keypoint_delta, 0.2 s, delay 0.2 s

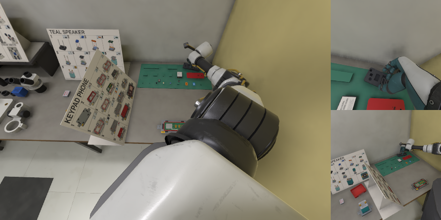R 187 638 742, -21 97 7, 33 0 94, 28, tips 15 21 127, 23 77 128, 6 52 116, -10 40 66, -21 39 60. Base. Head -50 60. Camera 684, 0 87 50, 100 0 0

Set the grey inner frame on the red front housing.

R500500500486500459515500541t500467496i492529495m500493460r500500500l500500500 B500500500 E500500
